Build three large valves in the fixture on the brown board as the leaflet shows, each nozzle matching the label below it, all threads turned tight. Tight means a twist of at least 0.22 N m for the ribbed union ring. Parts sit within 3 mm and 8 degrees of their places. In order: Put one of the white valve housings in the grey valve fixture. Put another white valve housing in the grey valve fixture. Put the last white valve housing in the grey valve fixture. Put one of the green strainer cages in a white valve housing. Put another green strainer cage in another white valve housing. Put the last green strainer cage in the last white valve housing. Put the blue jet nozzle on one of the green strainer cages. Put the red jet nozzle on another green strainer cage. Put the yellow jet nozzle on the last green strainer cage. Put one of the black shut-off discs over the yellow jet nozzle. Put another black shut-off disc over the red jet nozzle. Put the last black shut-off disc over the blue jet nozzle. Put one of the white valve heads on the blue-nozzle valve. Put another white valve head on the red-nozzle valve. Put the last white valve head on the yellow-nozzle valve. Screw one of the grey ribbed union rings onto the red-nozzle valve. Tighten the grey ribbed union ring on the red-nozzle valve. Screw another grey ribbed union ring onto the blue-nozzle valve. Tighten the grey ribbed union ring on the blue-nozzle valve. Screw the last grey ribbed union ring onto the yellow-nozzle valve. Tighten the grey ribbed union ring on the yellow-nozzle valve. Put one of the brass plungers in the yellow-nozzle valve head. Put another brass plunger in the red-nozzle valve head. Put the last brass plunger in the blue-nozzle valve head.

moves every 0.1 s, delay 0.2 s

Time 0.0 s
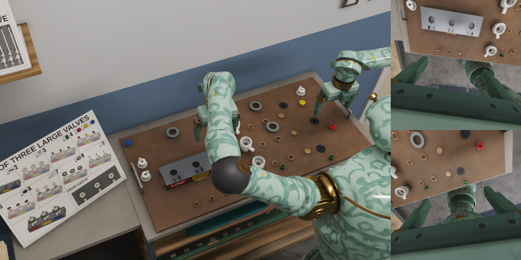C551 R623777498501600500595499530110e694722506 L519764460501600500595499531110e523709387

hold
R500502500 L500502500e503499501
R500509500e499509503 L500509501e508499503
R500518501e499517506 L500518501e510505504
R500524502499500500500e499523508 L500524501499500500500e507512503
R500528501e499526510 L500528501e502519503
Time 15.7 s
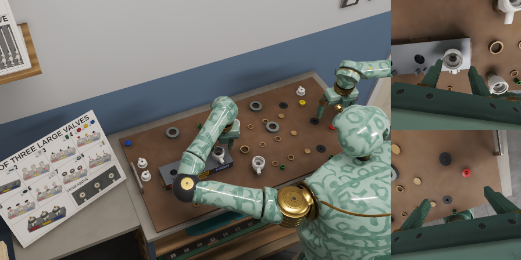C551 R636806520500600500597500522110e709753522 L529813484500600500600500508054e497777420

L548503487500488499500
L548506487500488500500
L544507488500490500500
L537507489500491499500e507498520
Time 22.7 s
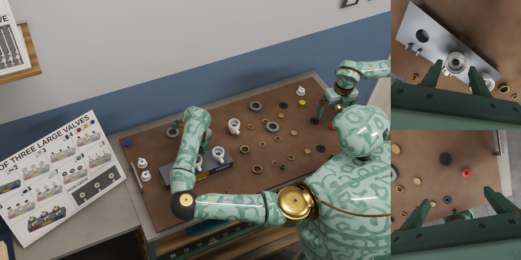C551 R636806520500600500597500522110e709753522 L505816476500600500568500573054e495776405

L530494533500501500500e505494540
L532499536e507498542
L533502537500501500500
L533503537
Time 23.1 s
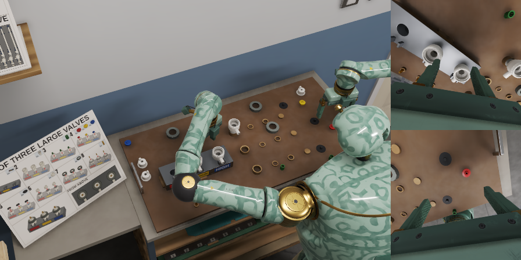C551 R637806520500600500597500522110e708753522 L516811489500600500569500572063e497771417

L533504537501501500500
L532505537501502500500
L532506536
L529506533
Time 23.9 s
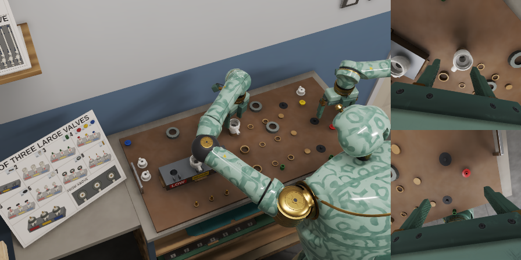C551 R637806520500600500597500522110e708753522 L542815518500600499571501571063e511770451

hold
hold
hold
L498502499
L497505499
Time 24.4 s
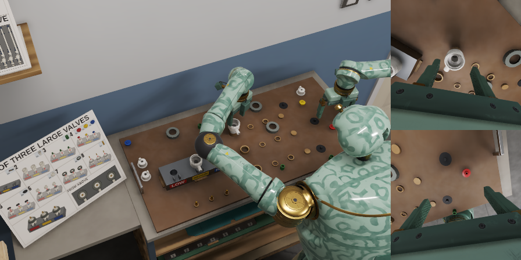C551 R636806520500600500597500522110e709753522 L544816520500600500571501570063e514770455

L498508499500500499500
L499509499
L500510499
L500511499
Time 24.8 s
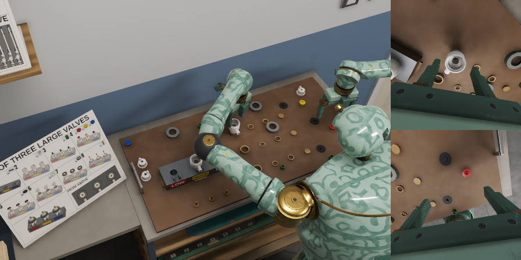C551 R636806520500600500597500522110e709753522 L543817520500600500571500570063e513772454

L500509500
L500505500
hold
L500500499
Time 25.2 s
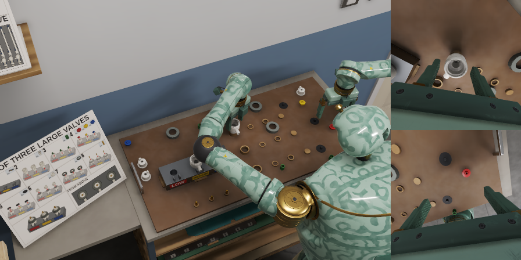C551 R637806520500600500597500522110e709753522 L543823520500600500571500570063e513775454

hold
hold
L500499499500500500460
L500499499500500500460
L500499500500500500460
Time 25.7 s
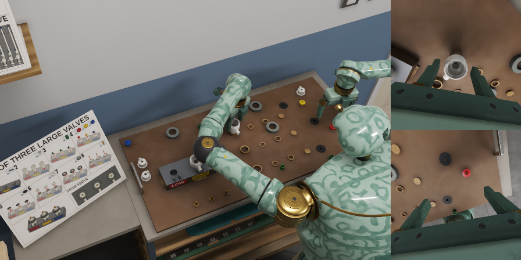C551 R636806520500600500597500522110e709753522 L543823520500600500571500570063e512775454

L501499500500500500490
L501499499500500500490
L500499499501500500490
hold
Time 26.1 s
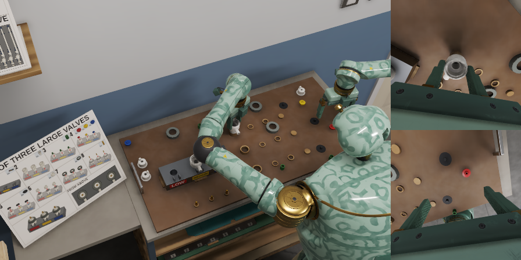C551 R636806520500600500597500522110e709753522 L543823520501600500571500570044e513775454

hold
hold
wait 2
L501489499
L500478498
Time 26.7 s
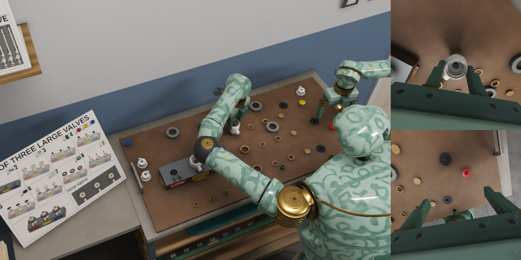C551 R637806520500600500597500522110e709753522 L543823520501600500571499570044e512775454

L494468493e499485497
L486463487
L477465478
L469471471
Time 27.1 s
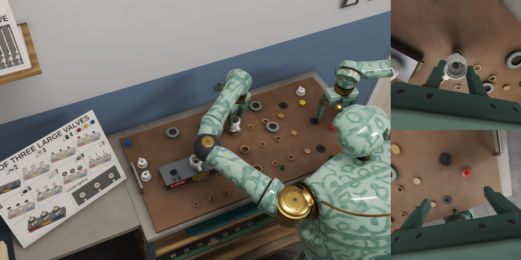C551 R637806520500600500597500522110e709753522 L542815519500600501571499570044e512771453

L465479466
L462485464
L461490464499500501500
L461493464
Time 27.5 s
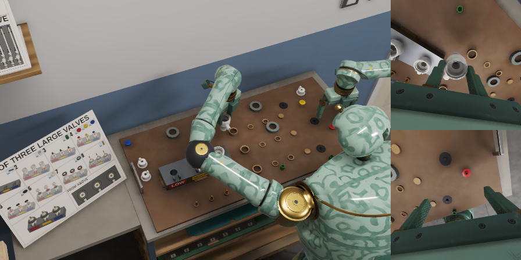C551 R637806520500600500597500522110e709753522 L529802508501600501571499570044e505765441

L461496463
L461500462
L461503462
L460505463
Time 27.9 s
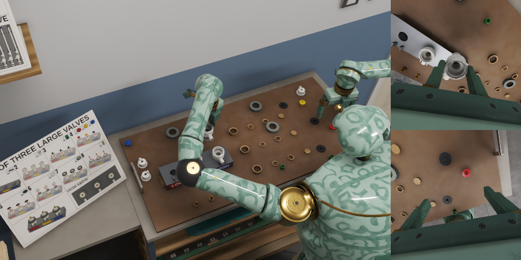C551 R637806520500600500597500522110e709753522 L512799493500600501571499570044e499765424

L461509464
L462512465
L467516469
L475518475
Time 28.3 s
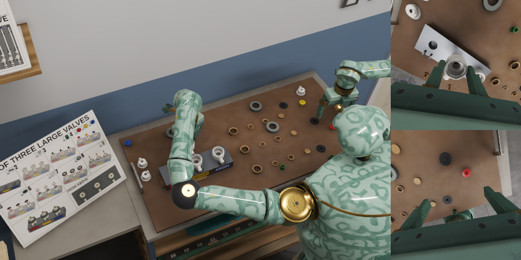C551 R636806520500600500597500522110e709753522 L495801478500600501571499570044e496770408

L486518486
L495515495
L499508499
L500502499
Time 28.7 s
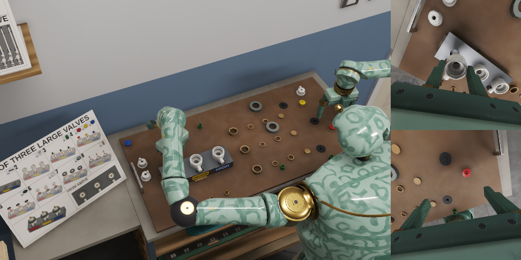C551 R636806520500600500597500522110e709753522 L484809467500600500571500570044e496775398

hold
hold
L501504500
L501509500
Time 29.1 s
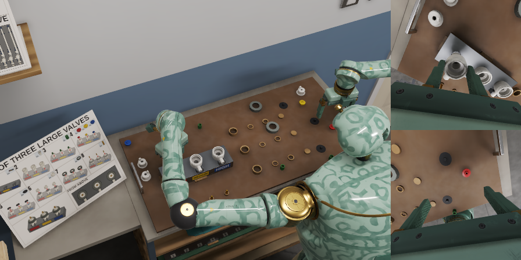C551 R636806520500600500597500522110e709753522 L483811467500600500571500570044e496775397

L500512500
L500514500
L500516500
L500514499
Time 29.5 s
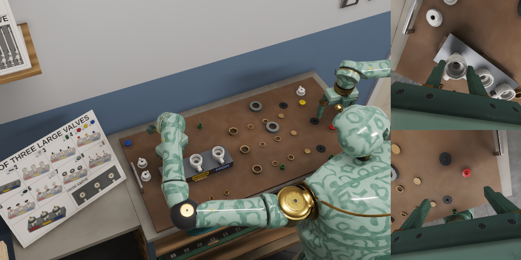C551 R636806520500600500597500522110e709753522 L484815467500600500571500570044e496776397

L500510499
L501506500
hold
hold
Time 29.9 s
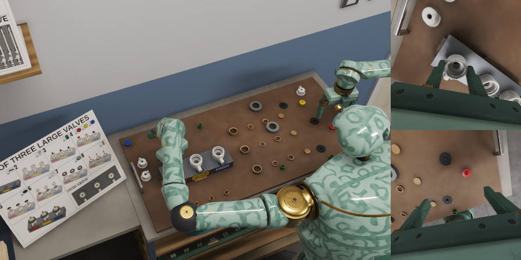C551 R636806520500600500597500522110e709753522 L484821467500600500571500570044e496778396

hold
L500500500500500500510
hold
hold
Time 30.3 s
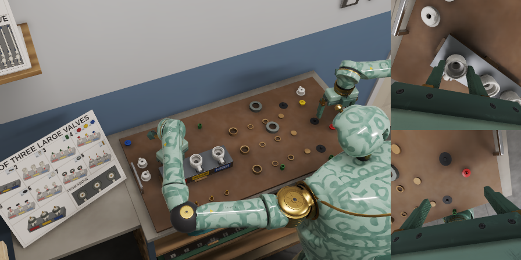C551 R636806520500600500597500522110e709753522 L484822467500600500571500570044e496778396

hold
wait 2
L501490499
L502479499
L511471501500502500500
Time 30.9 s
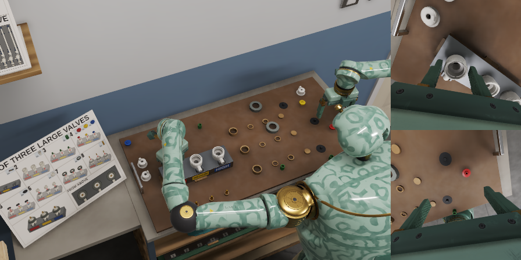C551 R636806520500600500597500522110e709753522 L484821467500600500571500570054e496778396

L522470502500504500478
L535475503500505500500
L545484504500506500500
L550493505499506500500
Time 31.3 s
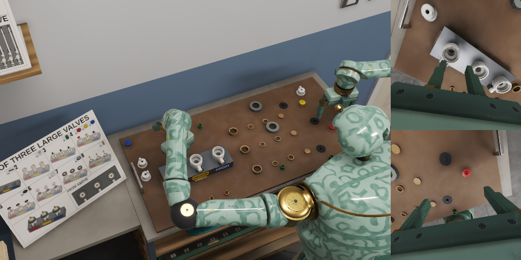C551 R636806520500600500597500522110e709753522 L490809468499600501574500568031e496775397

L551499505499506499500
L551503505500506499500
L551506504500506499500
L551508504500506499500
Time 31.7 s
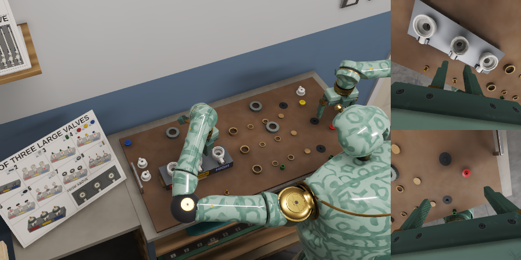C551 R637806520500600500597500522110e709753522 L511807470499600500579501561032e496773401

L551509504500506499500
L551510504500506499500
L550511505500506499500
L550513505500506499500
